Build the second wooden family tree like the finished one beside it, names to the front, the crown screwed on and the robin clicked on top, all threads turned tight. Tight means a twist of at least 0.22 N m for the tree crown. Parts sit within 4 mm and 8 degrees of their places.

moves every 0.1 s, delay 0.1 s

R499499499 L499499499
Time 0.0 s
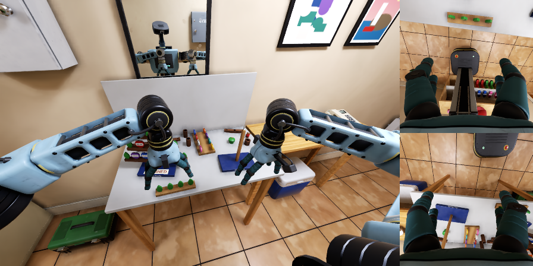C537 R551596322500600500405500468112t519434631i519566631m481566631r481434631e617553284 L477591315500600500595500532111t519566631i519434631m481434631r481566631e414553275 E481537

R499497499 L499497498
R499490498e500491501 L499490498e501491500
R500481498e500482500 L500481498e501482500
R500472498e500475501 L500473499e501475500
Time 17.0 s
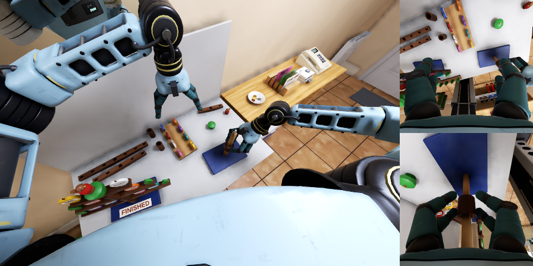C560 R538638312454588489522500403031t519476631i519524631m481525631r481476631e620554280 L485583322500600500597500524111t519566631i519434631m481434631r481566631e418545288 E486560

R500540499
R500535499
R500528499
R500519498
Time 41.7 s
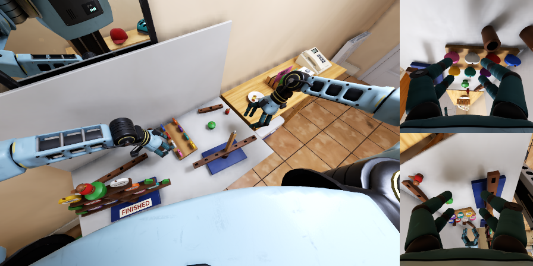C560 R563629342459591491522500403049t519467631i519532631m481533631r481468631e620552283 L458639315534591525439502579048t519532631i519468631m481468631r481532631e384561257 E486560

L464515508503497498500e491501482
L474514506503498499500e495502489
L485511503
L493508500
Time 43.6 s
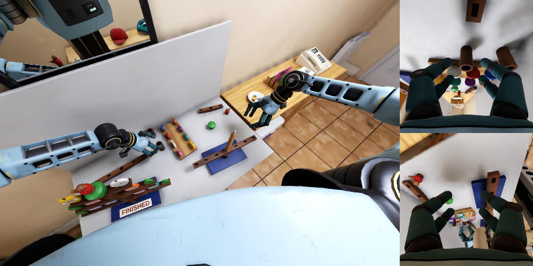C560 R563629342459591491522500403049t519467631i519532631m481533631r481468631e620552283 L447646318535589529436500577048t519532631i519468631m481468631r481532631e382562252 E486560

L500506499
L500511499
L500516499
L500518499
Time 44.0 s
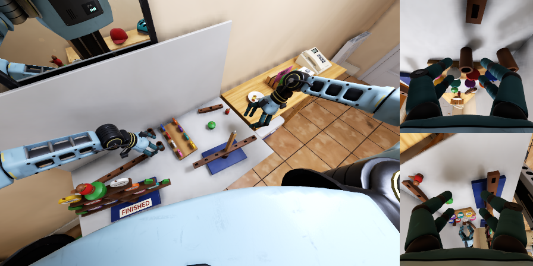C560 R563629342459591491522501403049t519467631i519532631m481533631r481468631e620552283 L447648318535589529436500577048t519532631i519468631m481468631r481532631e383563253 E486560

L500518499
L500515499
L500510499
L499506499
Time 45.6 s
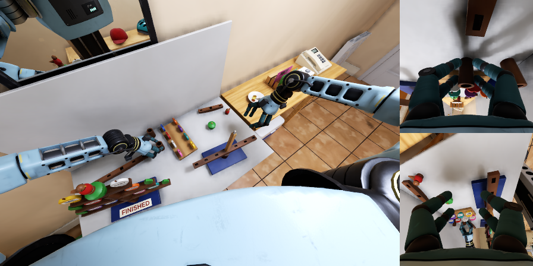C560 R563629342459591491522500403049t519467631i519532631m481533631r481468631e620552283 L447656318535589529436500577008t519514628i519490627m481479630r481521631e384567254 E486560

L500492499r500501501
L499486499m500500501
L499483498
L500483498
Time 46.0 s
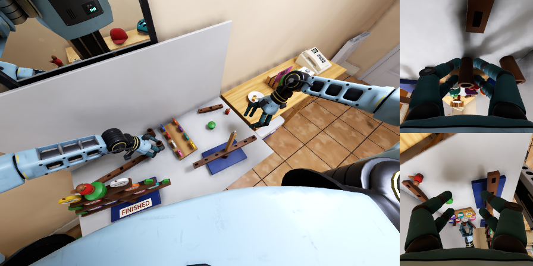C560 R563629342459591491522500403049t519467631i519532631m481533631r481468631e620552283 L447652318535589529436500577023t519521631i519481631m481477632r481523632e383565253 E486560

L500487499m500502499r500498499
L500492499
Lm500503499r500497499
hold
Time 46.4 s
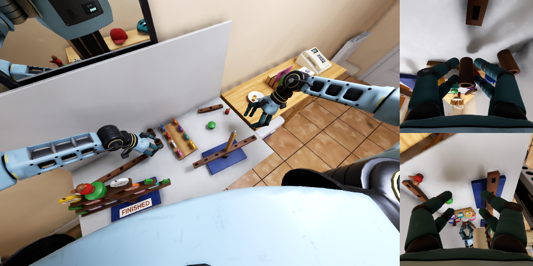C560 R563629342459591491522500403049t519467631i519532631m481533631r481468631e619552283 L447648318535589529436500577025t519521631i519479631m481478631r481522631e382564252 E486560

hold
L504495498500501500500m500503499r500497499e501496504
L508490496500503500500m500504499
L516480494500506500500r500496499
L524473491500509499500
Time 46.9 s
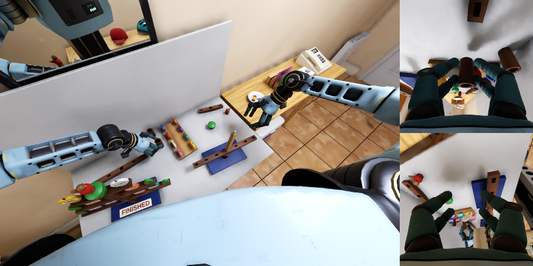C560 R563629342459591491522500403049t519467631i519532631m481533631r481468631e620552283 L449646318535589528438500579025t519521631i519479631m481478631r481522631e383562253 E486560

L532464490500511499500
L538459489500511499500m500504499
L543456489500510499500r500496499e508485519
L546456490500509499500m500505499
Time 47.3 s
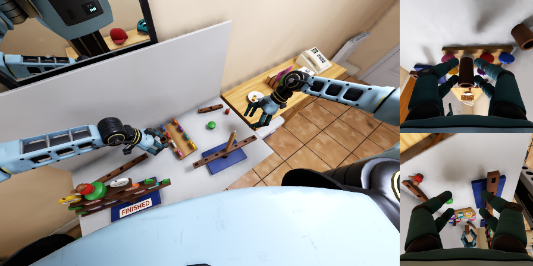C560 R563629342459591491522500403049t519467631i519532631m481533631r481468631e620552283 L459635315539589524447500585025t519521631i519479631m481478631r481522631e383559255 E486560

L547457491500507499500r500495499
L548458492500506499500
L548459493500506499500
L549459493500506499500
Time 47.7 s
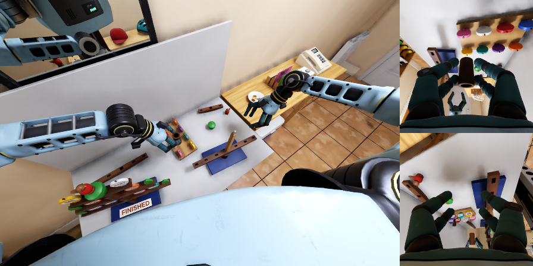C560 R563629342459591491522500403049t519467631i519532631m481533631r481468631e619552283 L476619312541589520455500590025t519521631i519479631m481478631r481522631e388554264 E486560

Re499501501 L549460495500506499500m500505499r500495499e530482532
L550460496500506499500
L550461496500506499500r500494499
L550461496500506499500
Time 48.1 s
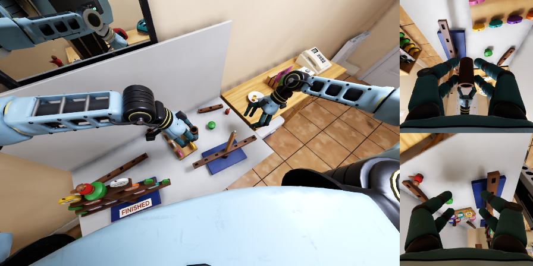C560 R563629342459591491522500403049t519467631i519532631m481533631r481468631e619552283 L494604310543589517462500593025t519521631i519479631m481478631r481522631e399548276 E486560

L551463497500507499500m500506499
L551465498500507499500
L549472498500507499500m500506498
L544479498501507499500
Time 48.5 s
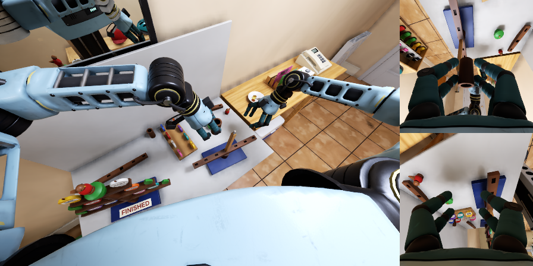C560 R563629342459591491522500403049t519467631i519532631m481533631r481468631e619552283 L513591309544589513470501595025t519521631i519479631m481478632r481522631e414542285 E486560

L534488499501506499500m500506498
L524495499501504499500m500506498r500494498
L512501499
L504504499
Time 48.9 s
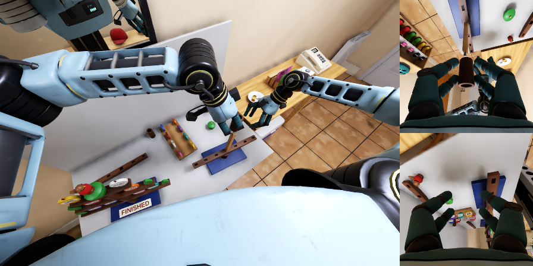C560 R563629342459591491522500403049t519467631i519532631m481533631r481468631e619552283 L528586309545589510478501597025t519521631i519479631m481478631r481522631e427540290 E486560

L500504499r500493498
Lm500507498
hold
hold
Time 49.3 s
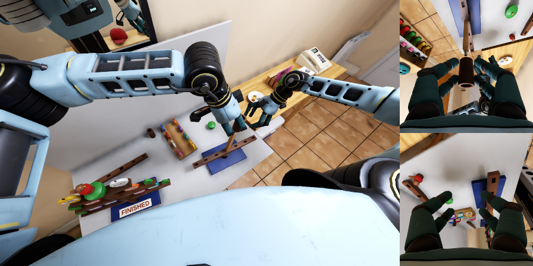C560 R563629342459591491522500403049t519467631i519532631m481533631r481468631e619552283 L529587309546588510478500598025t519521631i519479631m481478631r481522631e428540290 E486560

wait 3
L498499498
hold
hold
Lr500492498
hold
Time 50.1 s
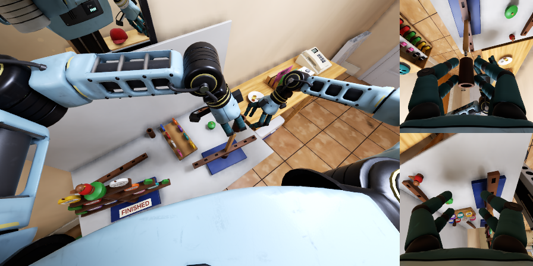C560 R563629342459591491522500403049t519467631i519532631m481533631r481468631e619552283 L528587309546588510478500597025t519521631i519479631m481478631r481521631e427540290 E486560

Lm500508499
hold
hold
Lm500508498
hold
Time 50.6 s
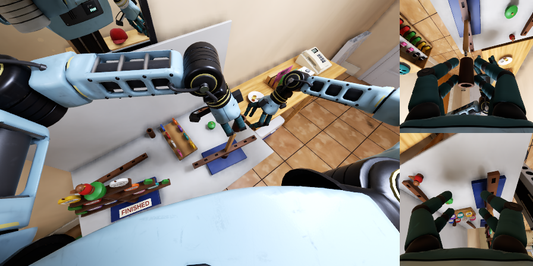C560 R563629342459591491522500403049t519467631i519532631m481533631r481468631e619552283 L528587309546588510478500598025t519521631i519479631m481478632r481521631e428540290 E486560

hold
L499501498m500508497
L499504498
L499508497
L499511497r500492497
L498514497
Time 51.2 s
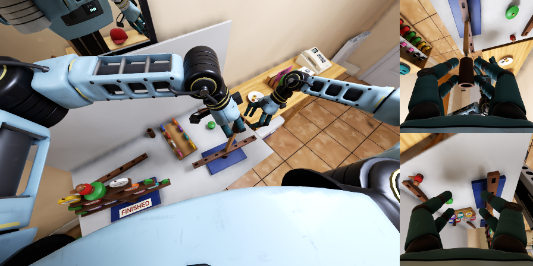C560 R563629342459591491522500403049t519467631i519532631m481533631r481468631e619552283 L528590309546588510478500598025t519521631i519479631m481479631r481521631e427541290 E486560

L499516498
L499520498
L499523499
L499528499r500491498
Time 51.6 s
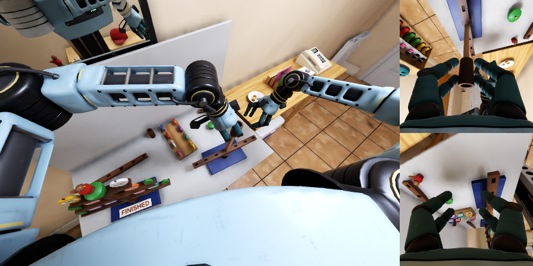C560 R563629342459591491522500403049t519467631i519532631m481533631r481468631e619552283 L528597309546588510478501598025t519521631i519479631m481479631r481521631e427545290 E486560

L499534499m500509497e501513501
L499538498e503515502
Re499501500 L499541498e504517501
L499542498
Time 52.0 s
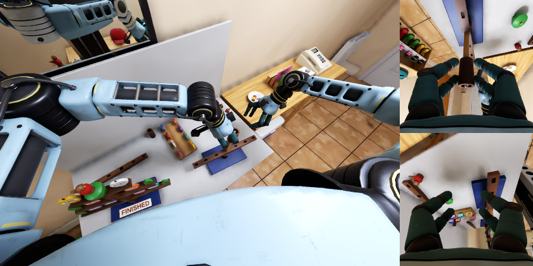C560 R563629342459591491522501403049t519467631i519532631m481533631r481468631e619552283 L528608309546588510478501598025t519521631i519479631m481479631r481522631e428548291 E486560

L500542499
L500542499
L500541499
L499536498
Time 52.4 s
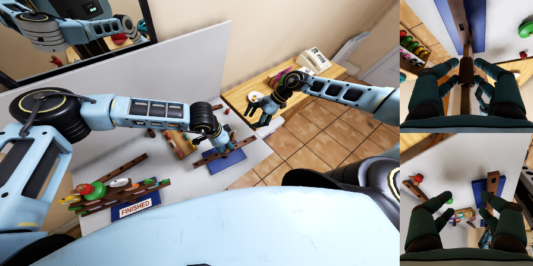C560 R563629342459591491522501403049t519467631i519532631m481533631r481468631e619552283 L528626309546588510478501598025t519521631i519479631m481479631r481522631e430558291 E486560

L499530498
L499520498r500490498
L499511499m500508498
L499504499
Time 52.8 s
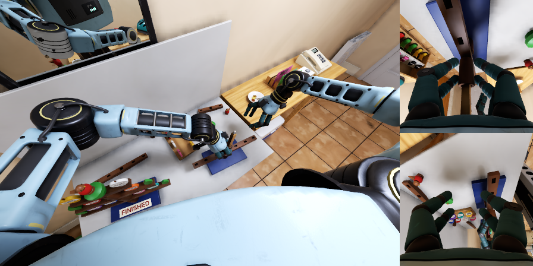C560 R563629341459591491522500403049t519467631i519532631m481533631r481468631e619552283 L528634309546588510478501598025t519521631i519479631m481479631r481522631e431562290 E486560

hold
Lm500509498
Lr500490497
hold
Lt500506500i500494500m500503498r500497498
Lt500508500i500491500m500499499r500501498
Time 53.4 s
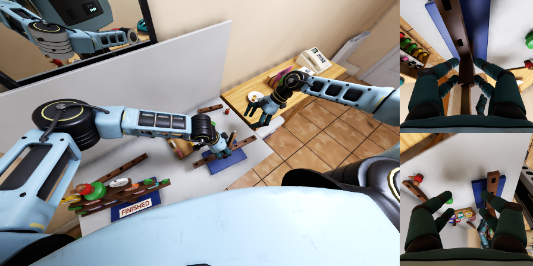C560 R563629342459591491522500403049t519467631i519532631m481533631r481468631e619552283 L528635309546588510478500598026t519521631i519479631m481478631r481521631e431563290 E486560

Lt500507500m500498499r500502498
Lm500497499r500503499
Lm500496500r500504500
Lm500495501r500505501
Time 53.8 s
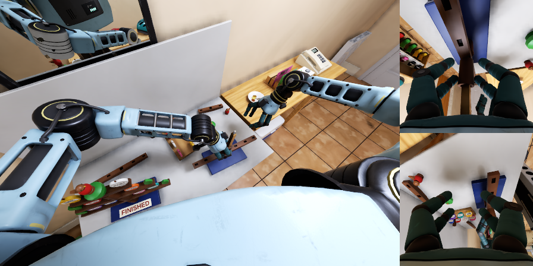C560 R563629342459591491522500403049t519467631i519532631m481533631r481468631e619552283 L528635309546588510478500598041t519529631i519471631m481476630r481523630e431563290 E486560

Lr500505501
L498496498m500497501
L496492498m500498500
L492484497
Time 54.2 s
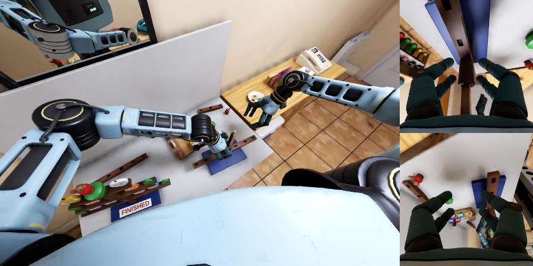C560 R563629342459591491522500403049t519467631i519532631m481533631r481468631e619552283 L528634309546588510478500598042t519529631i519470631m481471631r481529631e430562290 E486560

L488477496
L484467495e483479499
L482458495500499499500e478474497
L484450495
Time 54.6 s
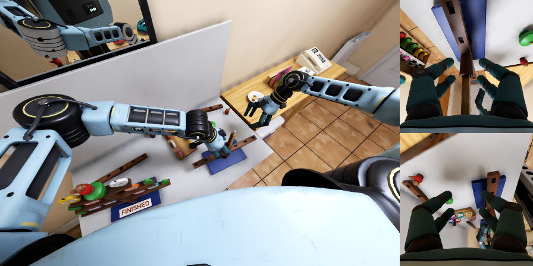C560 R563629341459591491522500403049t519467631i519532631m481533631r481468631e619552283 L524627308546588510478500597042t519529631i519470631m481470631r481529631e426558290 E486560

L487445496500498500500
L493442496
L499440497500498501500
L505440498
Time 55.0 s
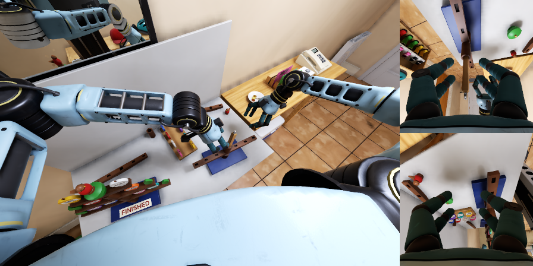C560 R563629342459591491522500403049t519467631i519532631m481533631r481468631e619552283 L520608307546588512475500597042t519529631i519470631m481470631r481529631e420548288 E486560

L508441499499501500500
L509447501499502500500
L508455502499503500500
L507467502
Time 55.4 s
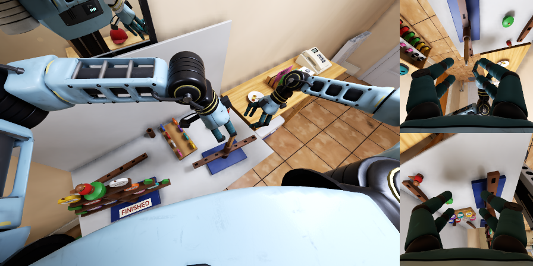C560 R563629342459591491522500403049t519467631i519532631m481533631r481468631e619552283 L522585307545588511476500597042t519529631i519470631m481470631r481529631e422537288 E486560

L505477501500502499500
hold
L500495499
hold
